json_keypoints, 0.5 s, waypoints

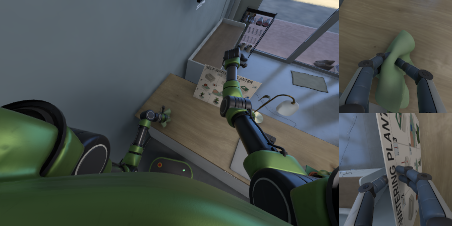R 824 -315 259, 4 -29 -96, -93 34 -14, 3, tips 0 -8 145, 12 9 147, -12 14 146. L 501 133 51, 57 -4 -82, -13 -99 -4, 7, tips 0 7 143, 12 -14 149, -12 -20 144. Base. Head 11 62. Camera 97 13 885, 46 9 -88, 19 -98 0
{"right": {"points": [819.8, -280.3, 374.2, 834.9, -318.5, 260.8, 813.9, -310.7, 257.7], "thumb": [0.0, -8.5, 144.6], "index": [11.5, 8.7, 146.6], "middle": [-11.5, 13.7, 146.4]}, "left": {"points": [433.3, 138.3, 150.0, 499.3, 119.7, 50.6, 502.9, 146.8, 51.7], "thumb": [0.0, 7.3, 143.3], "index": [11.5, -13.8, 149.1], "middle": [-11.5, -20.5, 144.1]}, "base": [0.0, 0.0, 0.000], "head": [0.195, 1.082]}

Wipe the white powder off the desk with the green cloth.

{"right": {"points": [818.0, -279.1, 371.3, 833.7, -317.5, 258.2, 815.2, -310.5, 255.1], "thumb": [0.0, 14.6, 130.6], "index": [11.5, -0.4, 143.5], "middle": [-11.5, -4.3, 138.6]}, "left": {"points": [458.5, 246.0, 163.8, 527.1, 250.3, 65.0, 525.0, 270.1, 66.3], "thumb": [0.0, -11.6, 132.9], "index": [11.5, 12.5, 137.1], "middle": [-11.5, -13.3, 141.9]}}
